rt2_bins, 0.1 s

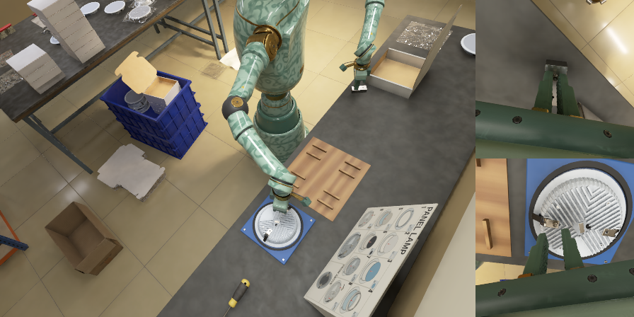R 313 -716 98, 0 -1 -100, 11 -99 1, 20. L 419 44 32, 1 -1 -100, -25 97 -1, 8. Base. Camera 478 -1096 1087, -35 43 -83, 89 42 -17

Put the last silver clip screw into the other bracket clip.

0 128 128 128 128 128 128 208 128 128 136 128 128 128 241 128 128 128
